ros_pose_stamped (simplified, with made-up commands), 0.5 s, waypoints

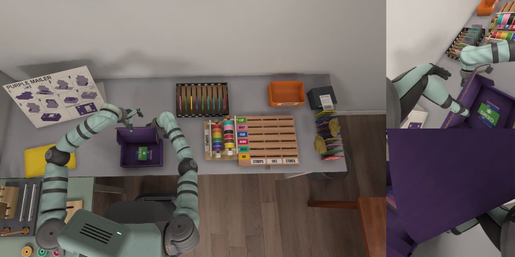R 525 -12 851, -21 23 -95, -2 97 24, 25, tips 12 20 104, 17 58 105, 4 59 105. L 527 -12 1083, -34 -9 -94, -88 37 28, 81, tips 13 7 104, 18 -86 105, 4 -86 105. Base. Camera 177 -280 2206, 27 0 -96, -1 -100 -1
right_pose: {position: {x: 0.5245, y: -0.0117, z: 0.8508}, orientation: {x: 0.024, y: -0.987, z: -0.120, w: 0.101}}
right_gripper: {position: 0.0255}
right_thumb: {thumb_x: 0.0125, thumb_y: 0.0204, thumb_z: 0.1039}
right_index: {index_x: 0.0173, index_y: 0.0583, index_z: 0.1048}
right_middle: {middle_x: 0.0036, middle_y: 0.0586, middle_z: 0.1049}
left_pose: {position: {x: 0.5271, y: -0.0121, z: 1.0833}, orientation: {x: 0.558, y: -0.811, z: -0.059, w: 0.167}}
left_gripper: {position: 0.0806}
left_thumb: {thumb_x: 0.0128, thumb_y: 0.0073, thumb_z: 0.1039}
left_index: {index_x: 0.0175, index_y: -0.0858, index_z: 0.1052}
left_middle: {middle_x: 0.0038, middle_y: -0.0859, middle_z: 0.1049}
base: {forward: 0.0000, left: 0.0000, turn_left: 0.000}

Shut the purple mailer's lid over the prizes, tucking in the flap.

right_pose: {position: {x: 0.5241, y: -0.0128, z: 0.8510}, orientation: {x: 0.022, y: -0.987, z: -0.120, w: 0.100}}
right_gripper: {position: 0.0258}
right_thumb: {thumb_x: 0.0125, thumb_y: 0.0208, thumb_z: 0.1039}
right_index: {index_x: 0.0173, index_y: 0.0575, index_z: 0.1047}
right_middle: {middle_x: 0.0036, middle_y: 0.0581, middle_z: 0.1049}
left_pose: {position: {x: 0.5447, y: -0.0184, z: 1.0745}, orientation: {x: 0.551, y: -0.813, z: -0.076, w: 0.173}}
left_thumb: {thumb_x: 0.0129, thumb_y: 0.0078, thumb_z: 0.1037}
left_index: {index_x: 0.0176, index_y: -0.0863, index_z: 0.1052}
left_middle: {middle_x: 0.0037, middle_y: -0.0857, middle_z: 0.1049}
base: {forward: 0.0000, left: 0.0001, turn_left: 0.000}
